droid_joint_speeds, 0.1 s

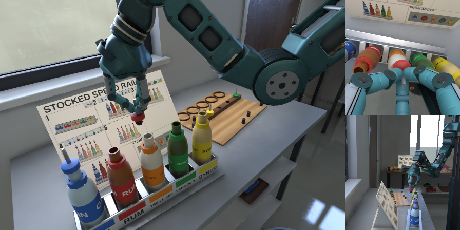R joints -21 36 99 7 -96 160, 560 180 292, 8 -12 -99, -75 -67 2, 1, tips 0 -9 151, 9 5 152, -7 4 151. Torso joints 783. Base. Camera 293 481 503, 42 -74 -52, -89 -46 -6

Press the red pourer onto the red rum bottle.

[-0.36, 0.33, -0.61, -0.20, 0.27, 0.27, 0.85, 0.000, 0.020, -0.015, -0.020, -0.010, -0.030, 0.025, -0.010, -0.025, 0.000, 0.000, 0.000, 0.00]
